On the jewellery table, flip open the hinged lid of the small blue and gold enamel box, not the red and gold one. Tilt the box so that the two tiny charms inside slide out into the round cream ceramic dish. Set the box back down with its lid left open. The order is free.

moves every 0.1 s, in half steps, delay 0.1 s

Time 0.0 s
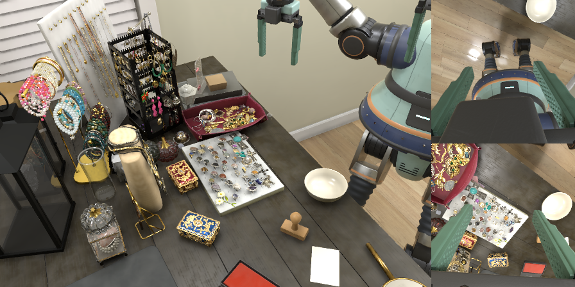C541 R531620466501600501579500439080e547579532 L596599411500600500421500561080e663564408

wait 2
R493502501497506501500
R485504504495514502500
R475506506495522502500
R466508506492530503500
R456512508487538505500
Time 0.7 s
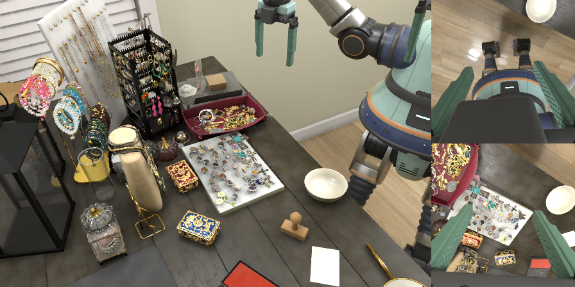C541 R528621466500600498573499432080e547580534 L596599411500600500421500561080e663564408

R450516511485546504500
R442520514483552503500
R432524516481558502500
R427530518479564501500
R425536517478568500500e486550533
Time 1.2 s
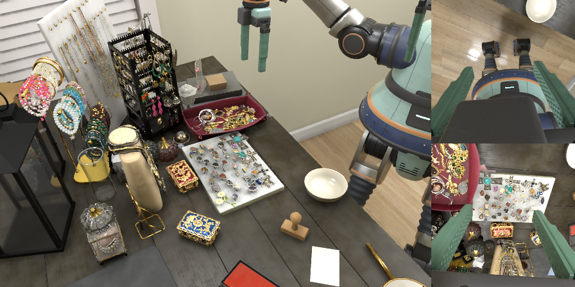C541 R514626469493599485537488408080e545587541 L596599411500600500421500561080e663564408

R425542517474572498500
R421548515473576496500
R423554511472574493500
R426562506469574491500e482566518
R430566497468574489500e480572513
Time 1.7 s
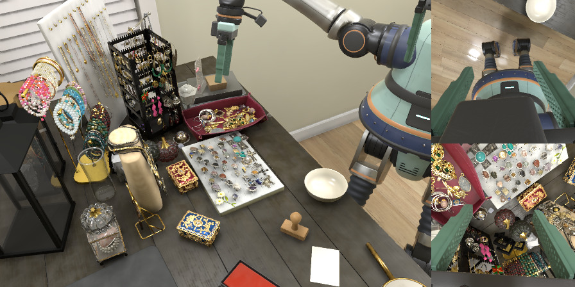C541 R493638473482594471472466410080e541601549 L596599411500600500421500561080e663564408

R435570488469572487500e479572506
R442572478467570486500e480568499
R450572465467564486500e481564493
R460570454466560483500e478562485
R468566442466556483500
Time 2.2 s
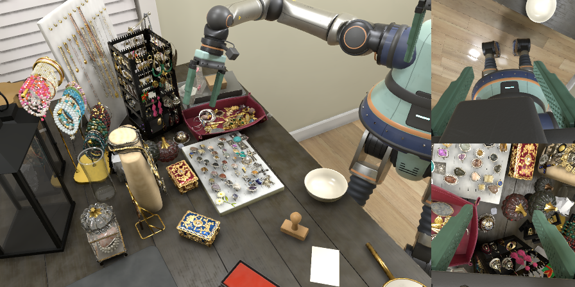C541 R477657468470586459422453459080e536620549 L596599411500600500421500561080e663564408

R476560430463550484500e478560472
R485556421463544484500e480552468
R495546415466538483500e482544464
R505536409466532483500e482540460
R512530408468528484500e484536459
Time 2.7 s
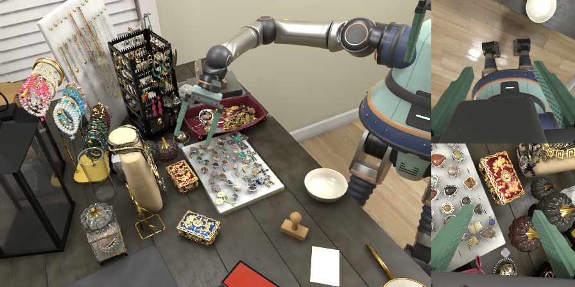C541 R472672449463577448408463511080e530636541 L596599411500600500421500561080e663564408

R517522410469522485500e486528460
R523514411471518486500e487526458
R526510415473514487500e489524459
R530506421475510488500e492520463
R528500429477508489500e493514465
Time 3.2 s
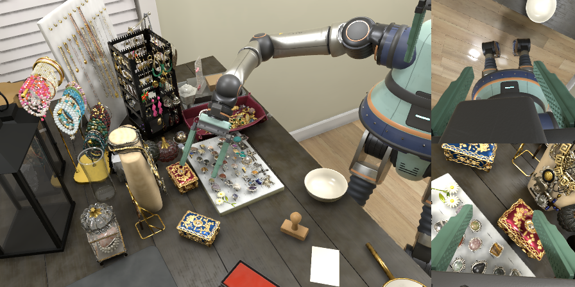C541 R477678425462566436409483537080e526644529 L596599411500600500421500561080e663564408

R527498440480506490500e493506470
R524498451486504493500e494506475
R521498461489502495500e496506480
R516498472491502496500e498504486
R510498485
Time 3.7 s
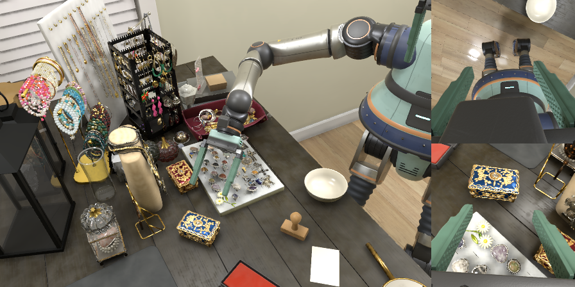C541 R484678409463558428410497544080e525647522 L596599411500600500421500561080e663564408

R504500495498500499500
hold
hold
hold
R499504497501500498460
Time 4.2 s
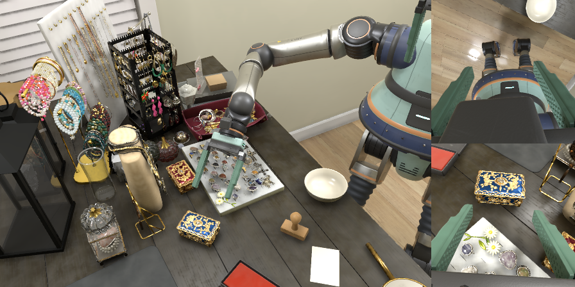C541 R485677407464557426410500544080e525647521 L596599411500600500421500561080e663564408

R497508492501500498460
R497514488500500500460
R494520484500500500460
R494526481500500500460
R493526479500500500460
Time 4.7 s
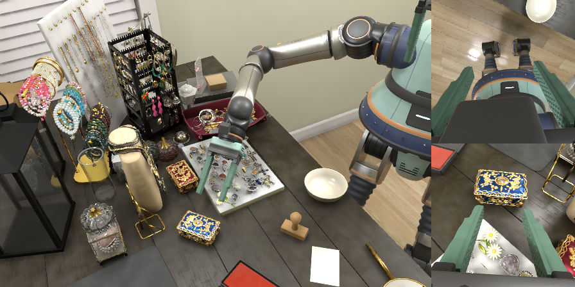C541 R485680405464558427410500544047e525648518 L596599411500600500421500561080e663564408

R494526477500500500462
R491524478
R492522480
R494518481
R493512483
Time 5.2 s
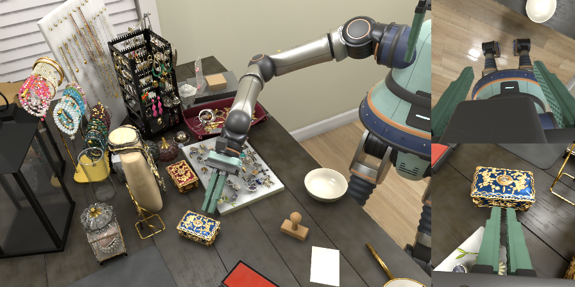C541 R482687399464558427410500544002e525652512 L596599411500600500421500561080e663564408

R494508486
R494502490
R496496494
R497488496
R498480495
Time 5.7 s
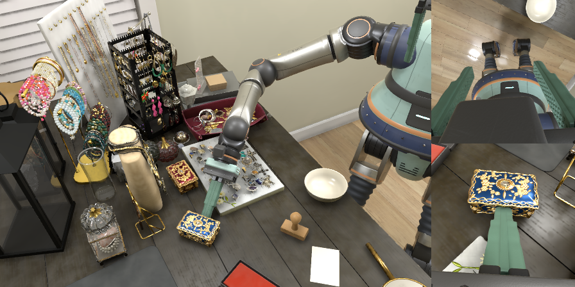C541 R481689396464558427410500544000e525653508 L596599411500600500421500561080e663564408

R496474494
R497470492
R495468488
R494472486
R495490491
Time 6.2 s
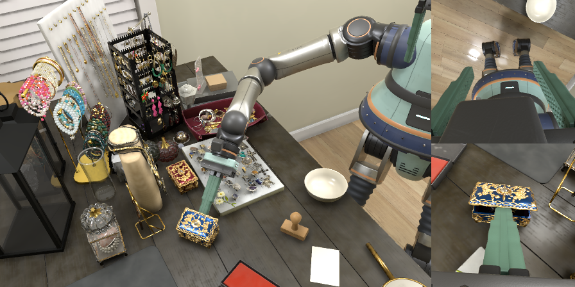C541 R480682394464558427410500544000e525651505 L596599411500600500421500561080e663564408

R496506494
R494518490
R492520485
R493518483496504494500
R492514485492510485500
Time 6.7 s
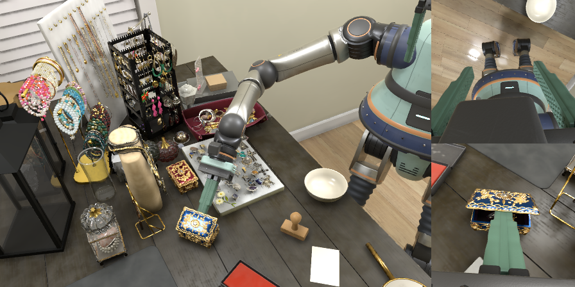C541 R478683391464558427410500544000e525652502 L596599411500600500421500561080e663564408

R495508488483526467500
R496500494474542447500
R498496495467552435500
R499496497464556429510
R499496497464556427507e506514492
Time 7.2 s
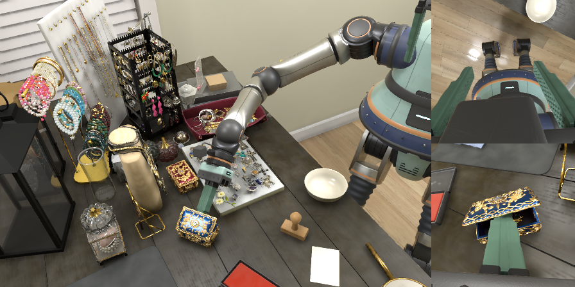C541 R477684388464558426433539563000e527656498 L596599411500600500421500561080e663564408

R497494496466554432515
R496488494471546446500
R496490494478534458524
R497486492486522473500
R498488490492512485520
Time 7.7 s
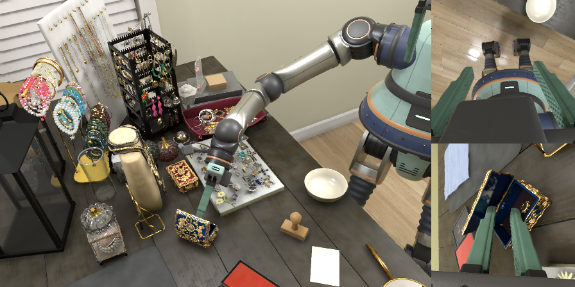C541 R476683387464558427497578563023e528659495 L596599411500600500421500561080e663564408

R495490488496504494500
R494492490499500497514
R497494492501498503500
R497496496505496509467
R503492499508488515500
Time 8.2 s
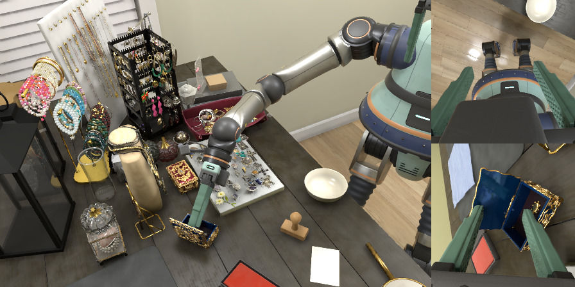C541 R475680384465558426506580560052e529658491 L596599411500600500421500561080e663564408

R508490502513480524500
R513492500520468541500
R519498498529454559500
R521502497535446570500
R522506495537442574500
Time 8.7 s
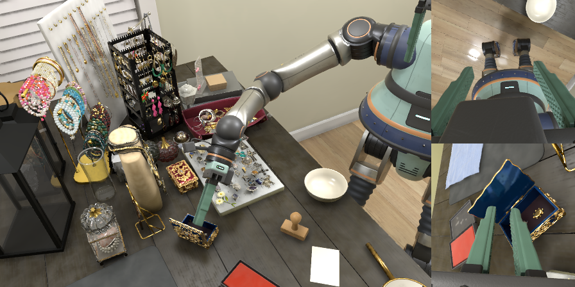C541 R478678384464558427466565568019e527656493 L596599411500600500421500561080e663564408

R521510493536444571500
R518512491533448565500
R512508493525460548500
R509506495517474533500
R504502497508488515500
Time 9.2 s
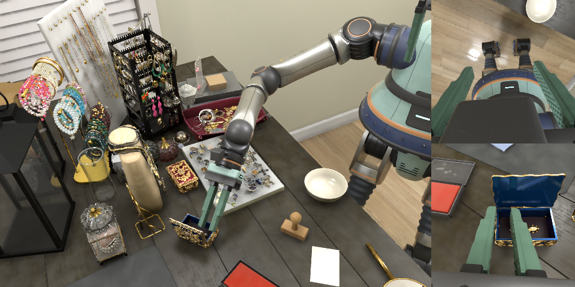C541 R483681382464558427413508549019e526652495 L596599411500600500421500561080e663564408

R501502498503496504500
hold
hold
R504502502500502500500
R508506502500506500500
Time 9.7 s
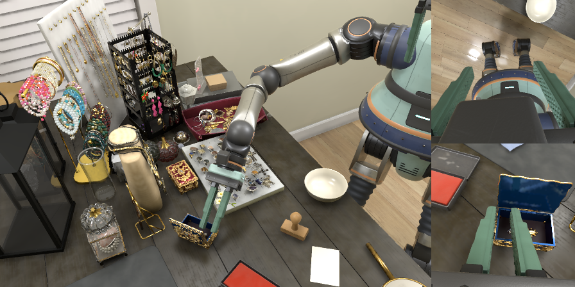C541 R484681382464558427410500544019e526652494 L596599411500600500421500561080e663564408

R507520499500506500500
R504528497500504500500
R502528496
R499520497
hold
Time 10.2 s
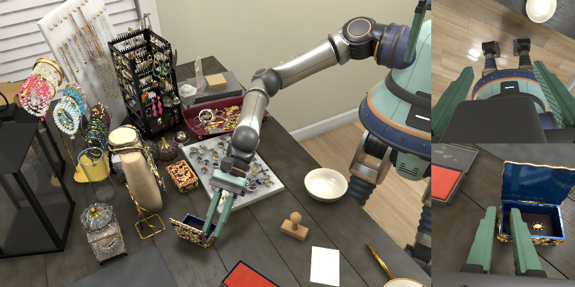C541 R485686382462558428412500547019e527654494 L596599411500600500421500561080e663564408

hold
hold
R500500500500500500481
hold
hold
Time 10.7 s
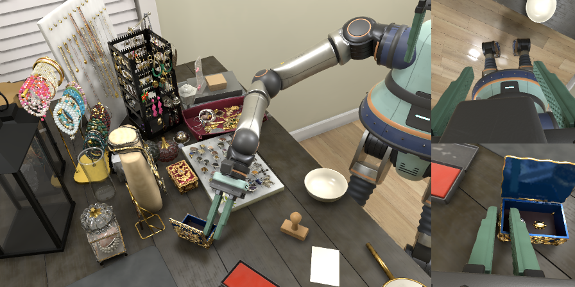C541 R485687382462558428412500547012e527655494 L596599411500600500421500561080e663564408

hold
hold
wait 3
R500490500
R500478500
R500454500
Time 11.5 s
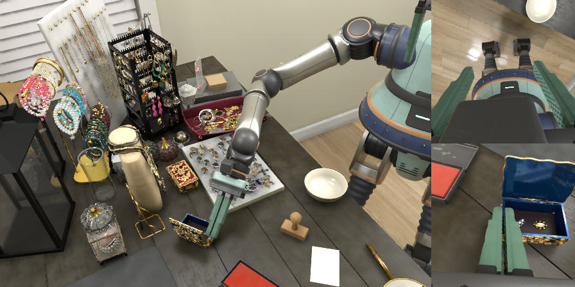C541 R485687382462558428412500547002e527655494 L596599411500600500421500561080e663564408

R506438501498500499500
R531426510498494495500e487468518
R557422521498488486500e485464531
R570428530500484478500
R576438531500480473500
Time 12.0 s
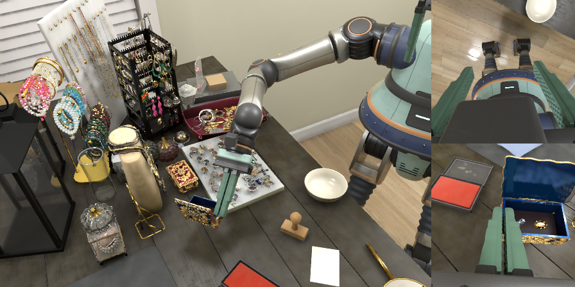C541 R493669385470560426410508542002e524648497 L596599411500600500421500561080e663564408

R578450531501478471500
R577460533502478470500
R580468537502478468500
R584476537504478469500
R590480539506478470500
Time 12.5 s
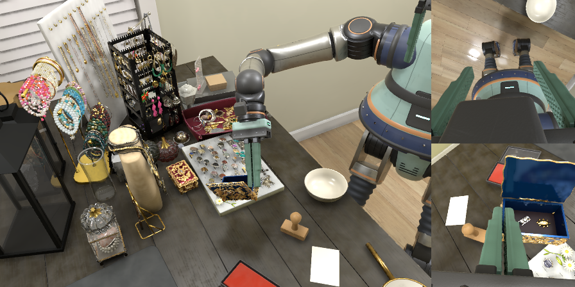C541 R514658394503566425409533525002e522644505 L596599411500600500421500561080e663564408

R593480541507478468500
R599480544509478469500
R602480546511480468500
R606480547511482468500
R607482550511482468500
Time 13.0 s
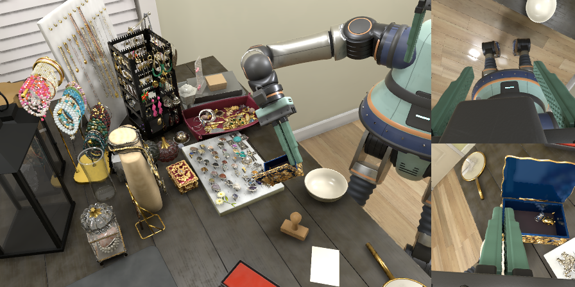C541 R539653406535566434418556513002e522643510 L596599411500600500421500561080e663564408

R602484547513482469500
R586486542515482469500
R570494534516482468500
R558500528516484468500
R547510523517486470500
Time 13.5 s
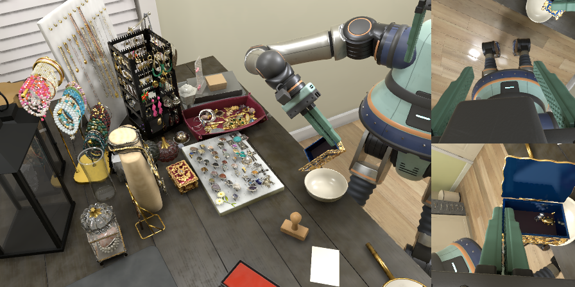C541 R562650418563559450436576510002e523644512 L596599411500600500421500561080e663564408

R540516519519486471500
R531520513519488469500
R522520509519492471500
R512516503515496478500
R503510499511498487500
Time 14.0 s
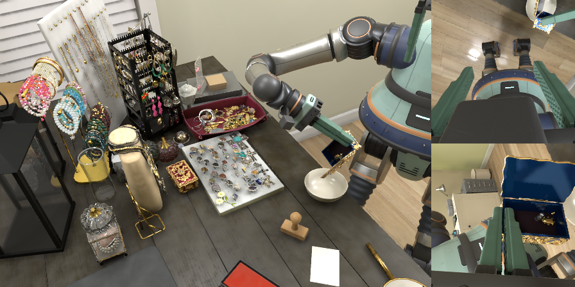C541 R571654422582547467457588519002e524650509 L596599411500600500421500561080e663564408

R500506500505498494500
R500502500
hold
hold
R496500498502500496500
R495504496506500492500
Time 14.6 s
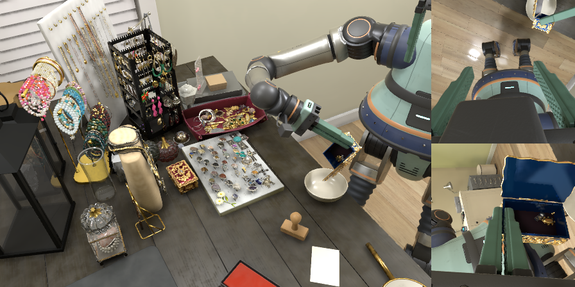C541 R571655422584544470461589521002e524651508 L596599411500600500421500561080e663564408

R492508494512498484500
R487510491515498478500
R486508489516498477500
R486504489518498477500
R486502489518498477500
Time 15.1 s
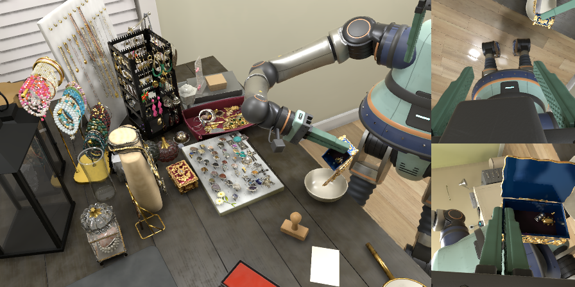C541 R568657420591534475474592531002e525654503 L596599411500600500421500561080e663564408

R486500489518500477500
R486498489518500477500
R486500489518498477500
R486502489518498477500
R486502489518500477500
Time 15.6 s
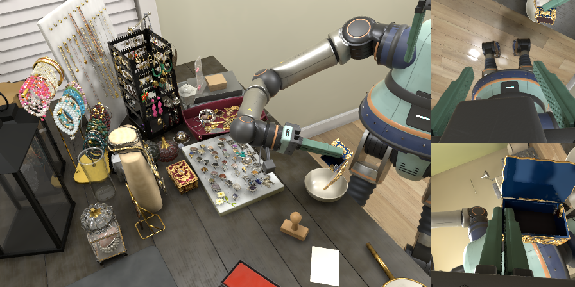C541 R564657417597518481493588546002e527656496 L596599411500600500421500561080e663564408

R487502489518500477500
R487504489518500477500
R489504490513500482500
R494502495508500488500
R499500497505500494500
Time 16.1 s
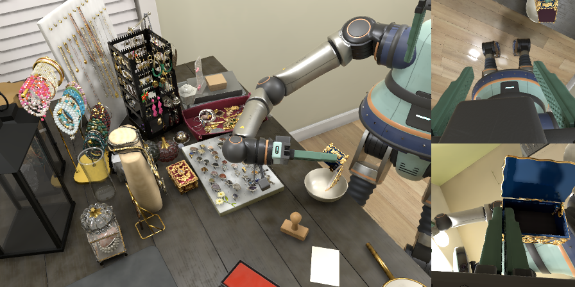C541 R561658414599501483509580559002e529659490 L596599411500600500421500561080e663564408

R500500500
hold
hold
hold
hold
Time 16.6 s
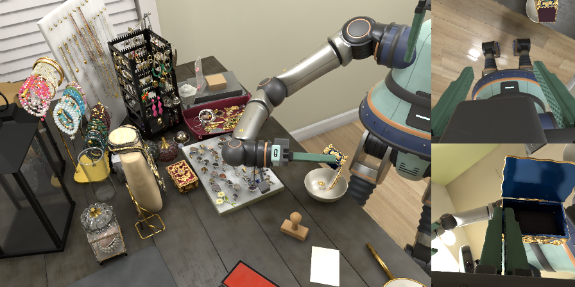C541 R560659413599499483511578561002e530659489 L596599411500600500421500561080e663564408

R501498503496500505500
R506496505491500509500
R512494508485500517500
R516494512481500526500
R517494515477502529500
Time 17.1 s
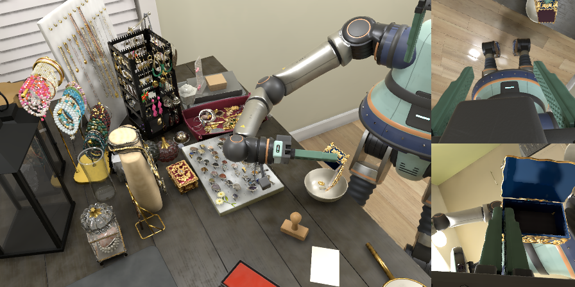C541 R562658414598505483505583556002e529659491 L596599411500600500421500561080e663564408

R519494516477502529500
R519496516477502529500
R519498516477502529500
R519498516479502530500
R520494514479502530500
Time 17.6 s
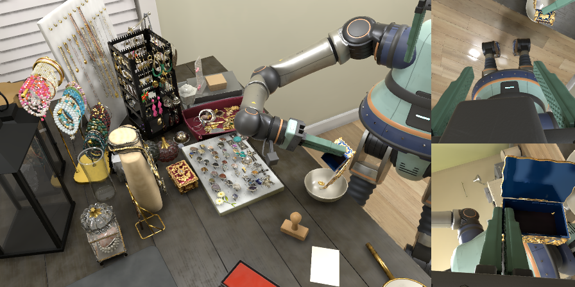C541 R567657418593528477482591537002e526655500 L596599411500600500421500561080e663564408

R518488513479502530500
R514482511477502529500e491472531
R504478506477504529500e491470527
R491476500479506530500
R477476493481510531500
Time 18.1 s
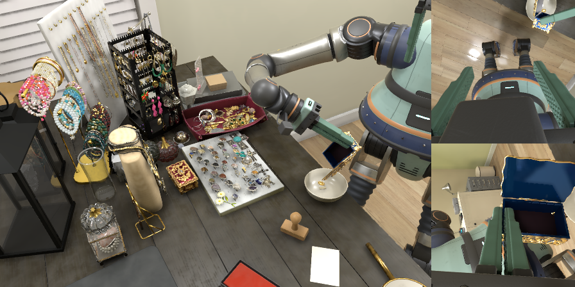C541 R571654422582547467457588519002e524649509 L596599411500600500421500561080e663564408

R467478486481512529500
R460482481481514529500
R453488477481514529500
R442498472483516530500
R428506465485516531500
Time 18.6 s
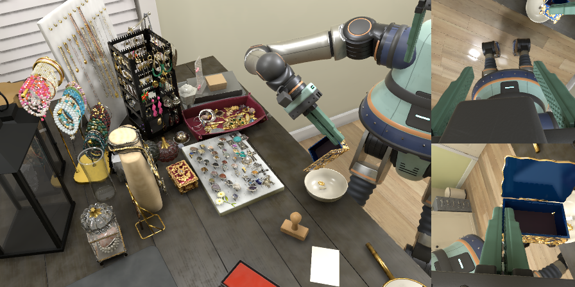C541 R562649417562560449435576510002e523643513 L596599411500600500421500561080e663564408

R412512457485516531500
R402516454487516531500
R396518454487518531500
R396518454489518532500
R398520454490520533500
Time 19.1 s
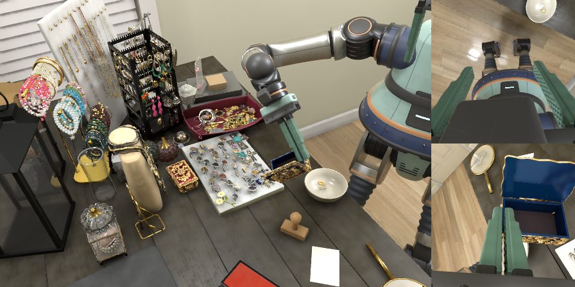C541 R538653406535566433418556512002e522643511 L596599411500600500421500561080e663564408

R403520457491520531500
R406520461491520531500
R411520463493520532500
R416524463495520533500
R422530464495520533500
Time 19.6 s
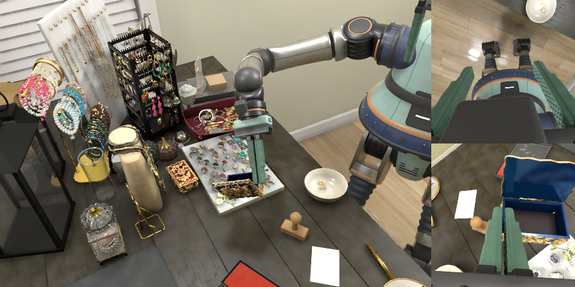C541 R512659394503566425408531524002e522644506 L596599411500600500421500561080e663564408

R423542467497522534500
R425554468498522532500
R425564470498518526500
R432570476500514522500
R456570485500508513500
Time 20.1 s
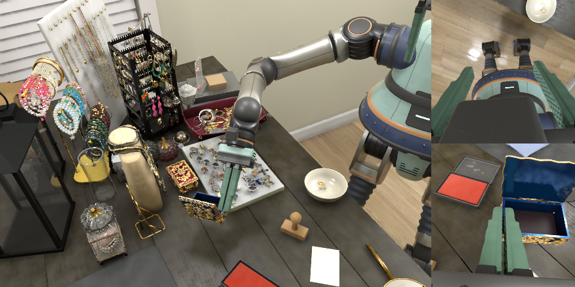C541 R492671385471560425409506540002e524648499 L596599411500600500421500561080e663564408

R483566494499504506500
R496548498
R500532500
R502518501
R502512501
